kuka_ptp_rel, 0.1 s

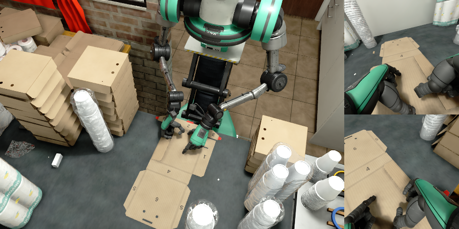R joints 10 12 -34 100 1 -80 110, 447 -44 19, 17 58 -80, 45 -77 -46, 23, tips 16 20 106, 17 72 107, 6 44 75, -10 40 66, -22 39 60. L joints 14 24 -44 98 9 -47 63, 459 16 14, 5 -44 -89, -100 -8 -2, 65, tips 18 10 123, 15 -97 126, 6 -43 74, -10 -40 66, -21 -39 60. Torso joints 331. Base. Camera 1053 185 1192, -51 -21 -83, -35 94 -2

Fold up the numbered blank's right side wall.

R: PTP_REL {A1 0.02, A2 0.04, A3 0.07, A4 0.26, A5 0.07, A6 -0.26, A7 -0.06}
R: GRIP(25.4)
L: GRIP(63.5)
L: SET_index({index_x 0.0, index_y -1.0, index_z 0.1})
